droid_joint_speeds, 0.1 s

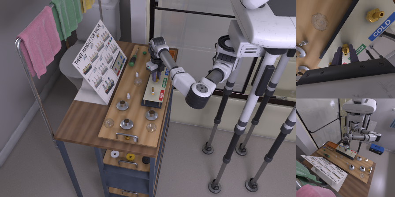R joints -63 96 79 131 78 94 -17, 594 -21 92, 0 0 -100, -79 -61 0, 21. Torso joints 597. Camera 663 1103 1096, -2 -69 -72, -100 1 2

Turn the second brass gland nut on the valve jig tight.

[0.02, -0.14, -0.06, 0.00, 0.07, 0.13, 1.89, 0.86, 0.001]
